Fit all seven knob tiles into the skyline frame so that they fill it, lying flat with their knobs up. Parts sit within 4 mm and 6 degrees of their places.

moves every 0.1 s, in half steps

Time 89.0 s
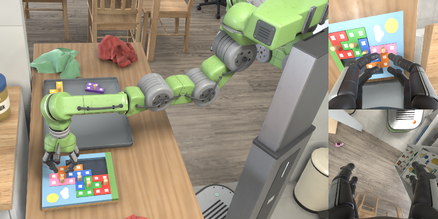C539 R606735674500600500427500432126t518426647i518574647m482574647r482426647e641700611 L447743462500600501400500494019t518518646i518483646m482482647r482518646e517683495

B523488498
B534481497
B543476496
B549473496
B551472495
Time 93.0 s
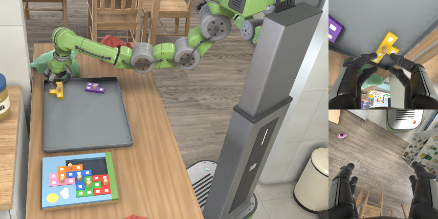C539 R598735721500600500425500434126t518426647i518574647m482574647r482426647e631700657 L416748585479595523426500432027t518522646i518479647m482478647r482522646e505701572

L503500499
hold
hold
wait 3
L503504499500498500500t500495500i500505500m500505500r500496500
L501512498
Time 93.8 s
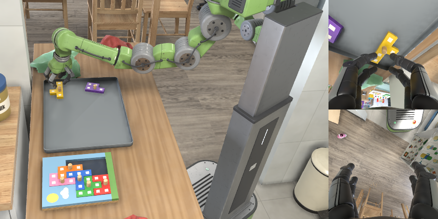C539 R598735721500600500425500434126t518426647i518574647m482574647r482426647e631700657 L416749585479595523427500432026t518521646i518479647m482479647r482521646e505701572

L499518497i500505500m500505500r500496500
L499520497t500495500i500505500m500505500r500496500
L501516498i500505500m500505500r500496500
L503508499t500495500i500505500m500505500r500496500
L503502499t500495500i500505500m500505500r500496500
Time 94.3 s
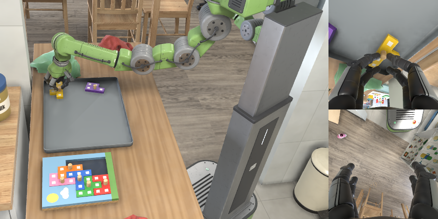C539 R598735721500600500425500434126t518426647i518574647m482574647r482426647e631700657 L415754585479595523427501432012t518514647i518486647m482487647r482515646e505703571

Lt500501500i500500499m500505500r500496500
Lt500501500m500505500r500496501
Li500500499m500505500r500496500
Lm500505500r500495500
Lr500494500
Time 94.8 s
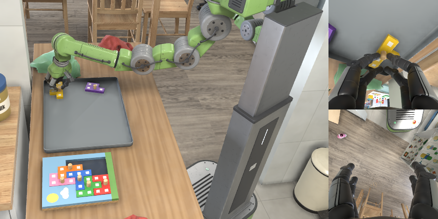C539 R598735721500600500425500434126t518426647i518574647m482574647r482426647e631700657 L415754585479595523427501432013t518514647i518486646m482493647r482510647e505703571

Lr500495500
Lt500495498i500506498m500506497r500494497
Lt500488495i500516494m500517492r500485492
Lt500481491i500524488m500525485r500477486
L503492499t500481491i500525487m500526484r500476485
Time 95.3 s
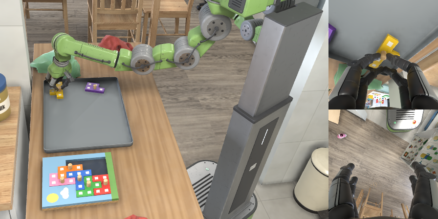C539 R598735721500600500425500434126t518426647i518574647m482574647r482426647e631700657 L415754585479595523427500432008t518512646i518488646m482496646r482506646e505703571

L503486499t500482492r500476486
L504478500t500483492
L504472500m500525485
L502474501
L502482501
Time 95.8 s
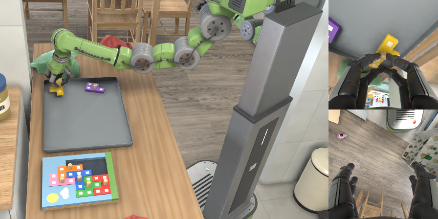C539 R598735721500600500425500434126t518426647i518574647m482574647r482426647e631700657 L415749585479595523427500432008t518511646i518488646m482496646r482506646e505701571

L503490499
hold
hold
hold
L503486499
